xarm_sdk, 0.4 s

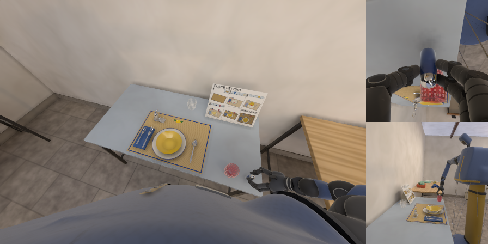R 306 -422 85, 27 51 -82, -89 46 -1, 25, tips 0 -24 176, 15 25 178, -15 23 178. Base. Head 4 55. Camera 124 -5 912, 57 5 -82, 7 -100 -1
arm.set_servo_cartesian([306.0, -422.2, 85.1, -179.5, 35.4, -117.1])
arm.set_gripper_position(140)
arm.move_thumb(0.0, -23.6, 176.4)
arm.move_index(15.2, 24.9, 178.0)
arm.move_middle(-15.2, 23.2, 177.7)
base.move(0.0, 0.0, 0.0)
head.move(4.3, 55.3)

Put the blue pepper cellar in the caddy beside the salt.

arm.set_servo_cartesian([305.9, -421.0, 164.6, -179.4, 36.8, -117.2])
arm.set_gripper_position(56)
arm.move_thumb(0.0, -15.9, 173.8)
arm.move_index(15.2, 17.0, 175.5)
arm.move_middle(-15.2, 17.0, 175.9)
head.move(4.2, 55.3)
